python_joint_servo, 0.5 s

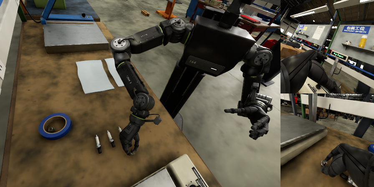R joints 63 50 -82 98 28 -56 111, 617 -210 27, 29 39 -87, 82 -58 1, 8, tips 12 24 104, 13 52 105, 6 37 58, -8 34 51, -18 33 46. L joints 12 29 -17 138 17 -40 83, 486 74 263, 45 -88 -19, -85 -35 -41, 81, tips 13 10 103, 18 -89 104, 3 -89 105, -11 -90 102, -24 -88 86. Torso joints 688. Camera 809 -220 549, -69 -8 -72, -30 94 19
right.servo_j([1.105, 0.872, -1.423, 1.709, 0.496, -0.970, 1.929])
right.gripper.move(0.008)
right.move_thumb(0.012, 0.024, 0.104)
right.move_index(0.013, 0.052, 0.105)
right.move_middle(0.006, 0.037, 0.058)
right.move_ring(-0.008, 0.034, 0.051)
right.move_little(-0.018, 0.033, 0.046)
left.servo_j([0.202, 0.498, -0.301, 2.409, 0.303, -0.690, 1.448])
left.gripper.move(0.081)
left.move_thumb(0.013, 0.010, 0.103)
left.move_index(0.018, -0.089, 0.104)
left.move_middle(0.003, -0.089, 0.105)
left.move_ring(-0.011, -0.090, 0.102)
left.move_little(-0.024, -0.088, 0.086)
torso.move(0.688)

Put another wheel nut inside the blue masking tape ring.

right.servo_j([1.239, 1.088, -1.420, 1.717, 0.760, -0.907, 1.670])
right.gripper.move(0.000)
right.move_thumb(0.014, 0.036, 0.100)
right.move_index(0.015, 0.041, 0.102)
right.move_middle(0.006, 0.038, 0.053)
right.move_ring(-0.008, 0.035, 0.048)
right.move_little(-0.018, 0.034, 0.043)
left.servo_j([0.200, 0.498, -0.301, 2.408, 0.302, -0.688, 1.448])
